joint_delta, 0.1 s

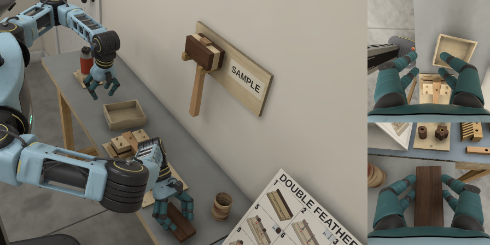R joints 89 33 -119 99 -124 94 53, 496 -264 44, 25 -62 -74, -93 -37 0, 46, tips 19 -32 131, 19 30 131, -19 36 131, -19 -35 131. L joints 88 65 -88 132 -90 103 84, 342 248 161, -8 19 -98, 96 29 -2, 42, tips 19 29 131, 19 -29 131, -19 -29 131, -19 29 131. Torso joints 737. Base. Camera 225 -864 954, 29 72 -63, 95 -29 11

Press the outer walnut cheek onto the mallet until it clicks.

R548510524560524538475504t500499500i500503500m500494500r500504500 L500501500500500500500500i500500500m500500500r500500500 B500500500
